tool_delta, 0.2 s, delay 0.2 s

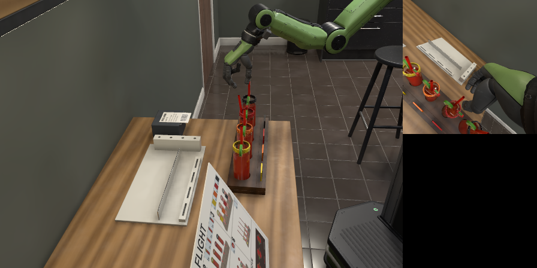R 100 539 1136, 17 98 -7, -98 17 -5, 27, tips 15 26 124, 24 68 125, 6 68 126, -10 40 66. Base. Camera 1644, -3 55 84, 100 6 0

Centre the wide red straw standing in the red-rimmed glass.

R497507535502502504501t500500500i500500500m500500500r500500500 B500500500
